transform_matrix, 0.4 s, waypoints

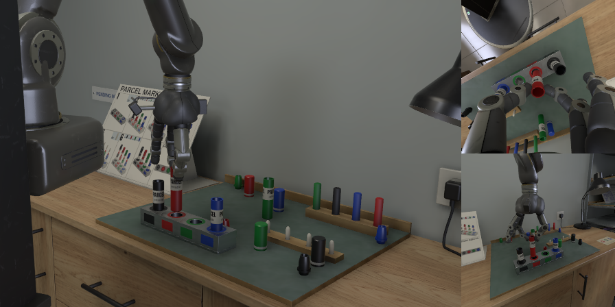R 459 -89 161, 4 3 -100, 82 57 5, 19, tips 0 -23 175, 30 94 176, 0 20 177, -30 95 176. Base. Camera -653 -564 480, 93 29 -23, 31 -95 2
matrix: -0.575 0.817 0.041 0.459 0.819 0.574 0.032 -0.089 0.002 0.052 -0.999 0.161; gripper: 0.019; thumb: 0.000 -0.023 0.175; index: 0.030 0.094 0.176; middle: 0.000 0.020 0.177; ring: -0.030 0.095 0.176
base: 0.000 0.000 0.000

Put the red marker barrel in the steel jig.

matrix: -0.575 0.818 0.031 0.459 0.818 0.574 0.024 -0.089 0.002 0.040 -0.999 0.150; gripper: 0.005; thumb: 0.000 -0.005 0.168; middle: 0.000 -0.005 0.166; ring: -0.030 0.096 0.176
